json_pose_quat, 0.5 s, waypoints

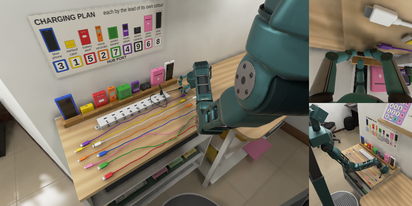R 562 -295 20, 62 11 -78, 15 96 25, 24, tips 0 -22 152, 17 10 152, -17 10 152. Base. Camera 10 283 592, 61 -42 -67, -55 -83 1
{"arm": {"position": [0.562, -0.295, 0.020], "rotation": [0.318, 0.115, 0.936, 0.095], "gripper": 0.024, "thumb": [0.000, -0.022, 0.152], "index": [0.017, 0.010, 0.152], "middle": [-0.017, 0.010, 0.152]}, "base": [0.000, 0.000, 0.000]}

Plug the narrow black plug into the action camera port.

{"arm": {"position": [0.563, -0.295, 0.033], "rotation": [0.312, 0.112, 0.940, 0.084], "gripper": 0.017, "thumb": [0.000, -0.017, 0.153], "index": [0.015, 0.008, 0.153], "middle": [-0.015, 0.009, 0.152]}}
